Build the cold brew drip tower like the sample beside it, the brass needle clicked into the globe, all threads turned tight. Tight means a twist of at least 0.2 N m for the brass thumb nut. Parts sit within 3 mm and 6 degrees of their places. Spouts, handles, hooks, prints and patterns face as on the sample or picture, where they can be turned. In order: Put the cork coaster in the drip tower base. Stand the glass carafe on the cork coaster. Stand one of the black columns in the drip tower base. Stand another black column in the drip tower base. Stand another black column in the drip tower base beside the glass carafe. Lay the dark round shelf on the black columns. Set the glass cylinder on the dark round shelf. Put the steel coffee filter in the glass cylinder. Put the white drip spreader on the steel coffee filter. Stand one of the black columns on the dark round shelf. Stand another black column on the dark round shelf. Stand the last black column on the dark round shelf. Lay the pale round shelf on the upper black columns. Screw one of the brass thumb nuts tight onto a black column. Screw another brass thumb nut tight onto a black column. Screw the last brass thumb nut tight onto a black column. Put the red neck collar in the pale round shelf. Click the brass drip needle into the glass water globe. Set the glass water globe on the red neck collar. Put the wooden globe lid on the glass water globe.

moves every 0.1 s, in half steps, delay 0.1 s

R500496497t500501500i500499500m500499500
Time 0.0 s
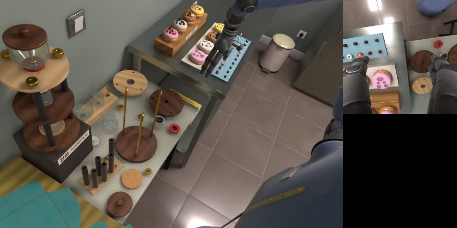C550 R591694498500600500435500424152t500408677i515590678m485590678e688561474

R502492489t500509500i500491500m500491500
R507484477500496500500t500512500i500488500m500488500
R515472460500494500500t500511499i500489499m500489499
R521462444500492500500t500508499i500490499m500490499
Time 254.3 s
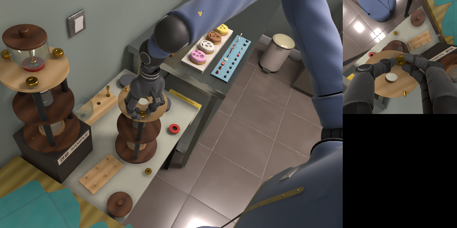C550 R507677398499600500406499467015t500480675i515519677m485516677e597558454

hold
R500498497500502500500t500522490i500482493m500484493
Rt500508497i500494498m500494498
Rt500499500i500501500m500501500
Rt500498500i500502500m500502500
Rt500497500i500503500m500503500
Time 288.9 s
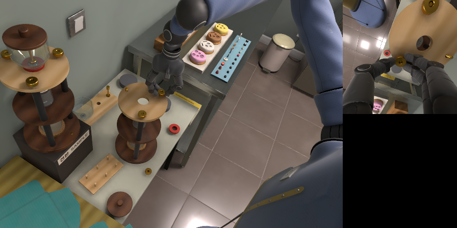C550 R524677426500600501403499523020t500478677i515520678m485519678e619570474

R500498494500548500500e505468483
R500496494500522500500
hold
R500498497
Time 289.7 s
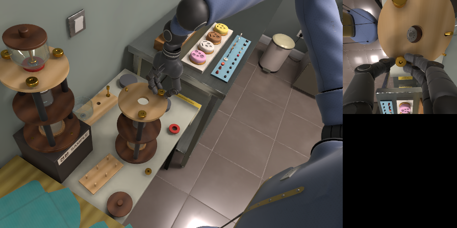C550 R524677426500600500418499557021t500477677i515520678m485520678e620566471

R500498497500494500500t500497500i500503500m500503500
R500498497500484500500t500496500i500504500m500505500
R500498497501466501500t500495500i500505500m500506500e503494497
R500498497501444501500i500504500m500504500
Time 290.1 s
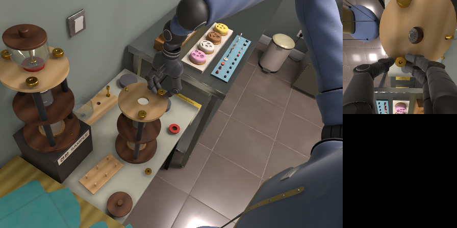C550 R524677426499600501410499544029t500473677i515524678m485525678e620565471

R500496497500422500500e504488493
R501498499501410499500
R501498499501408499500e502484491
R499496499500406500500
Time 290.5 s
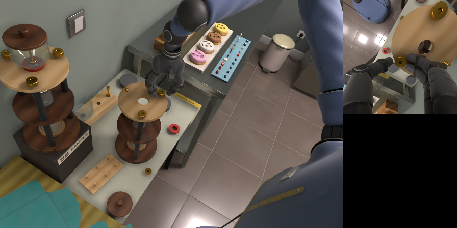C550 R524677426500600501401500489033t500471677i515527678m485527678e621562469

R500496500500406500500e504484490
R500498500500406500500
R499496499500406500500e501482487
R498498496500406500500
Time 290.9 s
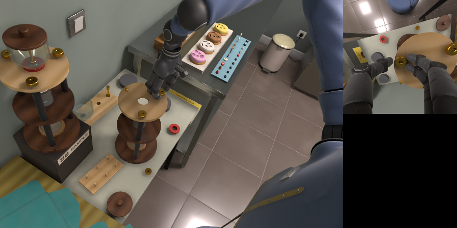C550 R523677427500600500440500420033t500471677i515527678m485527678e621556465

R498498496501406501500e499482486
R500498497501406501500
R500496497501406499500e498482485
R497498497501406499500
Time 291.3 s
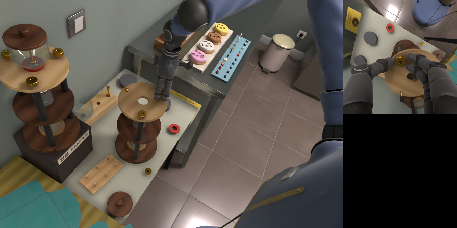C550 R523677427500600501509501400033t500471677i515527678m485527678e621552461

R497496497500406500500e499482483
R498498496500406500500
R500496494501406501500e499480483
R500496494500406500500
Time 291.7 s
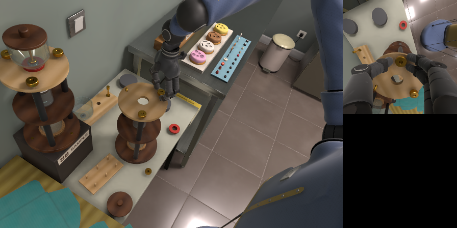C550 R523677427500600501567501425033t500471677i515527678m485527678e621548458

R501498496500408500500e499482480
R498498496500406500500
R500496494500406500500
R501498496500406500500e499480480
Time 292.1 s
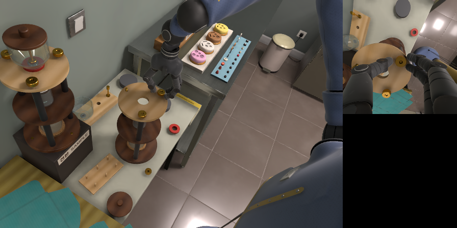C550 R522677426500600501599500489033t500471677i515527678m485527678e620543453

R501498496501406501500
R501496493501406501500e497478476
R503498494500408500500
R503496497500406500500e496482478
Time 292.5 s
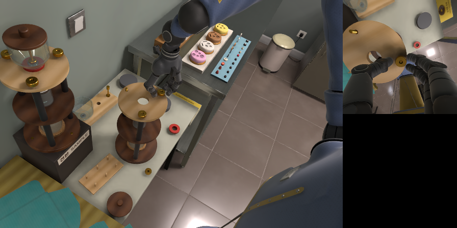C550 R523677426499600501582500558033t500471677i515527678m485527678e620538447

R501498499500406500500
R501498496500406500500e494482473
R501498496500406500500
R503496497500404500500
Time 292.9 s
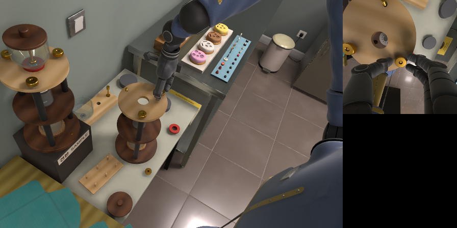C550 R523677426500600501522500597033t500471677i515527678m485527678e619533441

R503496497500406500500
R503498497500422500500e499502504
R501498499501444501500e503520530
R500498500500472500500
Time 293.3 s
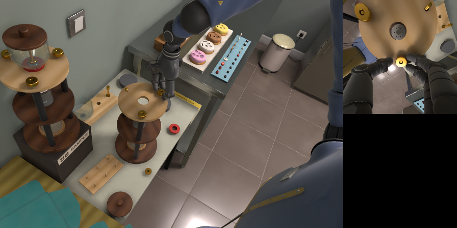C550 R523677426499600501455499590033t500471677i515527678m485527678e620532440

R500498497500492500500
R500496494
hold
hold
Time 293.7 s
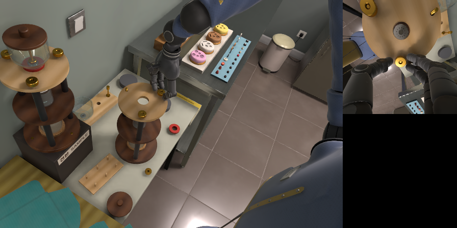C550 R523677426499600501452499588033t500471677i515527678m485527678e620532440

Rt500502500i500499500m500499500e496510510
R501498499500502500500t500506500i500495500m500495500e498516517
R501498499500504500500e500518521
R500498497500506500500t500506500i500495500m500495500e500520524
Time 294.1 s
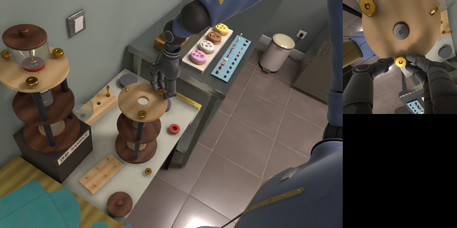C550 R524677426499600500453499588027t500475677i515524678m485524678e620533442

R500498497t500506500i500495500m500495500e498522526
R500498497501504499500t500501500i500495500m500495500e498522526
R500498497501508499500i500499500m500495500e497524527
R500498497500526500500t500505498i500498499m500499499e500532535
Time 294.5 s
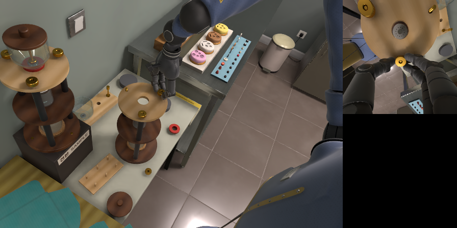C550 R524677426500600501457499590021t500477678i515520679m485520679e621537446

R500498497500548500500t500507498i500497499m500499499
R498498496500570500500
R498498496500586500500t500506498
R498498496500592500500m500498499
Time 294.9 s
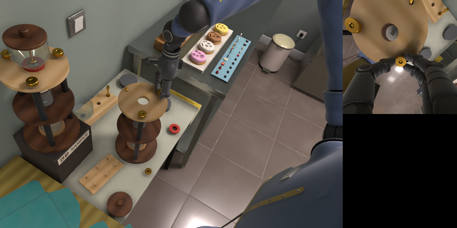C550 R523677426500600500498500600020t500478677i515520679m485520678e621542453

R498498496500594500500e495524520
R499498499500594500500
R499498499500594500500
R499498499500594500500e497524519
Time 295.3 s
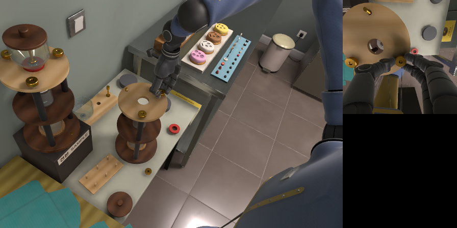C550 R523677426499600500572500570020t500478677i515520679m485520678e621549459

R499498499500594500500
R500496497501594499500
R499498499501594499500e495522517
R499498499500594500500
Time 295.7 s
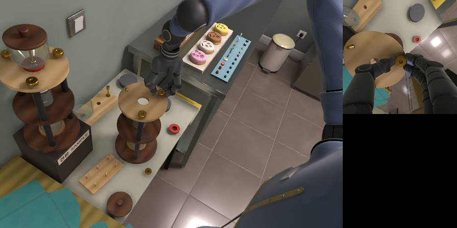C550 R523677426500600500599500514020t500478677i515520679m485520678e620553462

R501496499500594500500
R501496499500592500500e499522516
R501498499500588500500
R501496496500586500500e499506504
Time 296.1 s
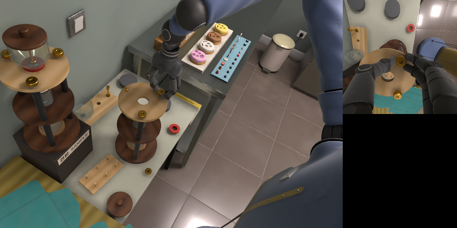C550 R523677427499600500584501445020t500478677i515521679m485520678e620557465

R501496499500590500500e499502501
R503496497501592499500
R503498497500592500500e498522514
R501498499500594500500
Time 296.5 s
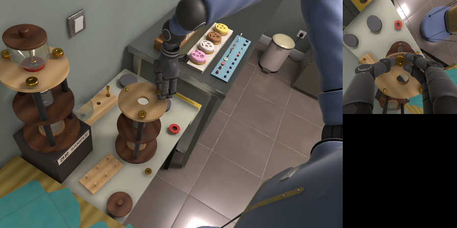C550 R523677427500600500520500402020t500478677i515521679m485520678e620560467

R503496497500594500500
R503498497500594500500e498522514
R501496496500594500500
R501496496500594500500e498520511
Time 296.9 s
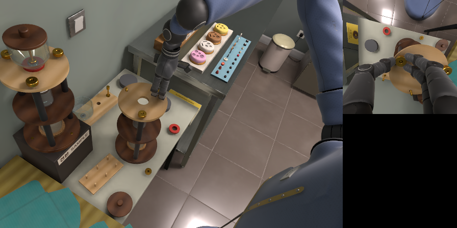C550 R523677427499600500450500414020t500478677i515521679m485520678e620565471

R501498496500594500500
R501496496500594500500e498520511
R501496496500594500500
R500498494500594500500e498520511
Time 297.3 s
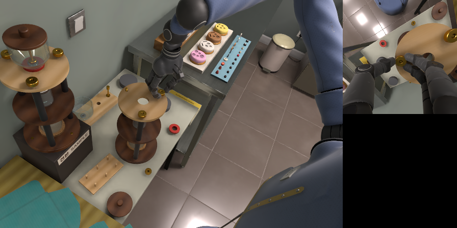C550 R524677427499600500405500469020t500478677i515521679m485520678e620569473

R501498496500594500500i500496498
R500496494500594500500
R500496494500586500500e499504501
R498496496500570500500e503470484
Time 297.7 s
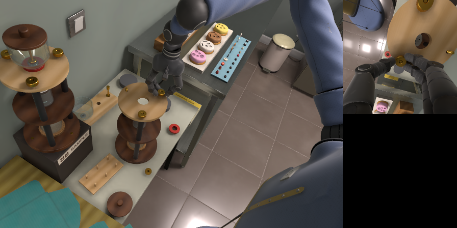C550 R524677427500600500405499531019t500478677i515520678m485519678e619572475

R501496496500548500500e506464481
R500496497500522500500
hold
hold
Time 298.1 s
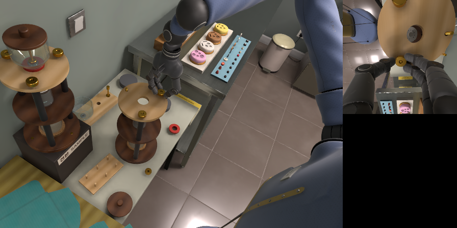C550 R524677426500600500418500557020t500478677i515520678m485520678e620566471

R500496497
Rt500503499i500498499m500499500
R500496497501498501500t500501500i500499500m500500501
R500496497501496501500t500499500i500501500m500502500
R500496497500494500500t500497500i500503500m500503500
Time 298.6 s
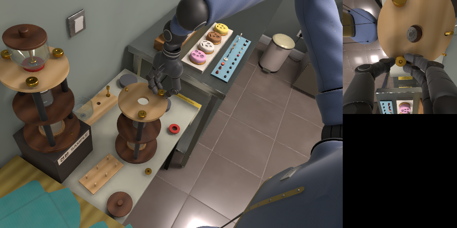C550 R524677426499600501417499556021t500477677i515521678m485520678e620566471

R500498497500484500500t500496500i500504500m500504500
R500498497500466500500t500495500i500506500m500506500e501494496
R501498499500444500500i500504500
R500496497500422500500t500498499
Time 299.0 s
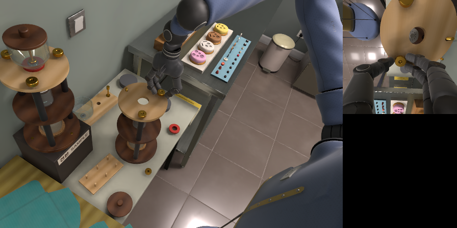C550 R524677427499600500408499539031t500472677i515526678m485525678e621564470

R500496497501410499500e501486490
R500498500501406499500e501480487
R500498497500406500500
R500496497500406500500e504484490
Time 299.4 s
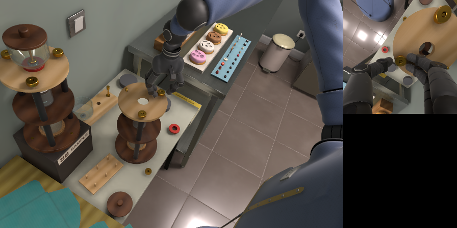C550 R523677427500600501404500471033t500471676i515527678m485527678e621560468

R500498500500406500500
R497496497500406500500e501482487
R499498499500406500500
R498496496501404501500e499482486
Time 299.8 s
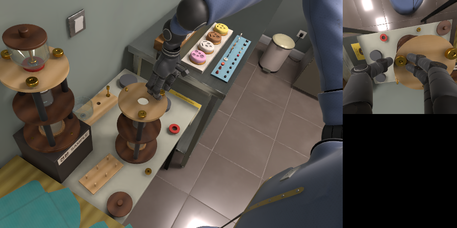C550 R523677427500600500440500420033t500471676i515527678m485527678e621557465

R500496497501406501500
R498496496500406500500e499480483
R500498497500406500500
R498496496500406500500
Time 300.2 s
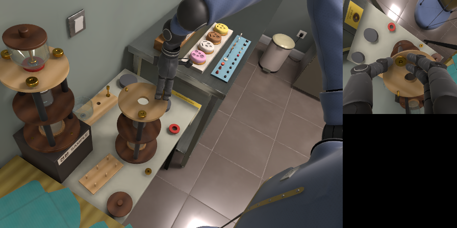C550 R523677427500600500519500402033t500471676i515527678m485527678e621551461

R498498496500406500500e495480482
R498498496501406501500
R500496494501406501500
R501496496500406500500e498482479
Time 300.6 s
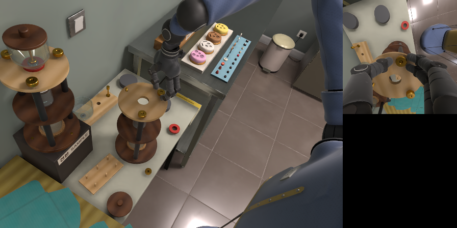C550 R523677427499600501574501432033t500471676i515527678m485527678e621547457

R500498497500414500500e498490487
R498496496501430501500e498514511
R501498496500452500500
R501498499500478500500
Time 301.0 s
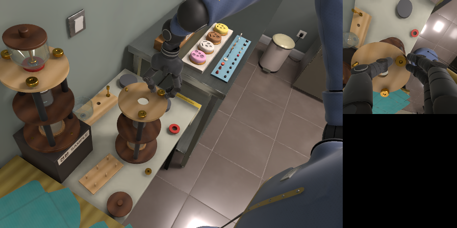C550 R522676427499600501600501490033t500471676i515527678m485527678e621545456

hold
hold
hold
hold
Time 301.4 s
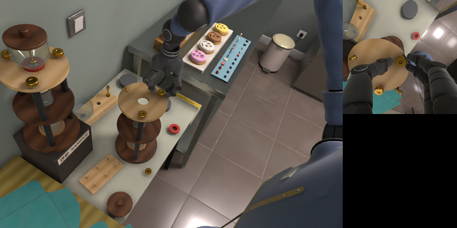C550 R523676427499600500600501500033t500471676i515527678m485527678e621546456

R500498494500502500500t500503500i500496500m500497500
R500498492500504500500t500505500i500495500m500495500
R501498493500504500500i500495500m500495500
R501498496500504500500t500505500i500495500m500495500
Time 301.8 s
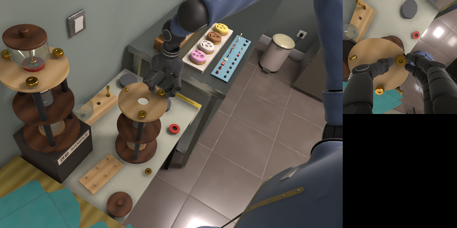C550 R523677426499600500600501498025t500475676i515523678m485523678e621546456

R500498497500506500500t500505500i500495500m500495500
R500498497501508499500t500505500i500500499m500495500
R500498497501526499500t500499500i500500499m500495500
R500498497500548500500t500502499i500497499m500499499
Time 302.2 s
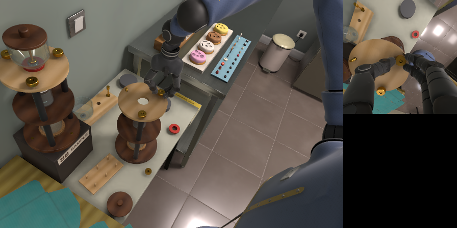C550 R523676426500600501600500491020t500478677i515522678m485519678e620546456

R501498499500572500500t500504498i500495499m500499499
R501498499500588500500e500524521
R501498499500596500500
R501498499500598500500t500504499e500526521
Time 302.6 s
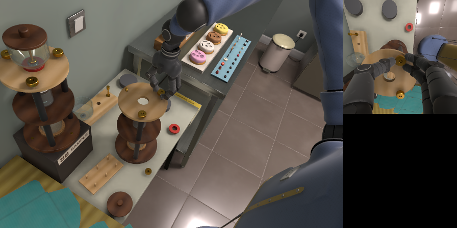C550 R523676426500600500572501430020t500477677i515521678m485518678e621552461

R501498499500596500500
R501498496500592500500
R503500497500592500500e498522517
R503498497500592500500i500499500
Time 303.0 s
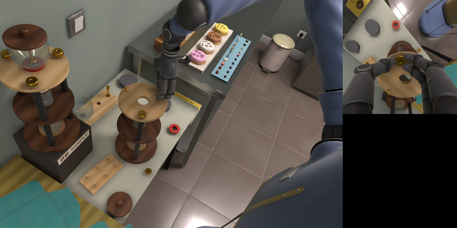C550 R523677427499600500516500401020t500477677i515520678m485519678e621556464

R501498496501580499500
R501500496500562500500
R500500497500536500500e500510506
R501498496500514500500m500497499
